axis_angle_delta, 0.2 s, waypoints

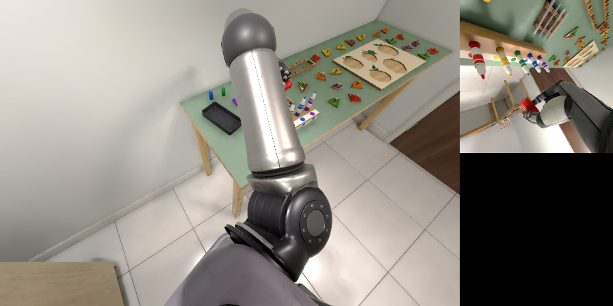R 278 -524 221, -93 33 -17, -21 -84 -50, 6, tips 13 27 105, 13 53 105, 5 38 54, -8 35 49. Base. Head -48 58. Camera 96 -54 580, 35 -39 -85, -75 -66 0

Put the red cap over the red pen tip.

position: -0.8 0.9 0.7; rotation: 0.74 0.45 0.49 16.7; gripper: 0.0; thumb: 0.1 0.7 -0.2; index: 0.1 -0.7 -0.2; middle: 0.0 0.0 0.0; ring: 0.0 0.0 0.0
base: 0.0 0.0 0.0
head: 0.1 0.0
